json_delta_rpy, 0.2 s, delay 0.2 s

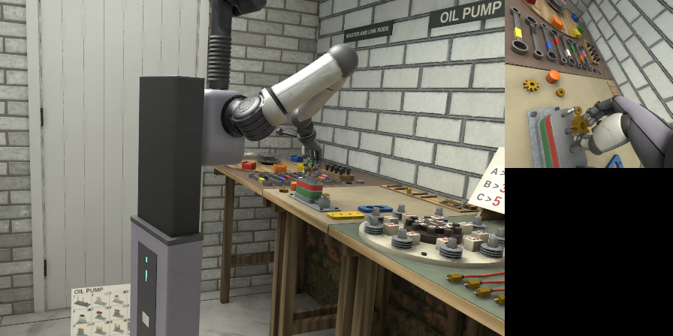R 436 -14 971, 0 0 -100, 97 25 0, 23, tips 12 23 104, 18 58 105, 3 58 105, -11 54 102. Base. Camera -647 -1105 1203, 60 79 -16, 80 -60 6

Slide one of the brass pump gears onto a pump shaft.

{"arm": {"position": {"x": 0.0, "y": -0.3, "z": -1.9}, "rotation": {"roll": 0.0, "pitch": -0.3, "yaw": -0.3}, "grip": 0.10}}
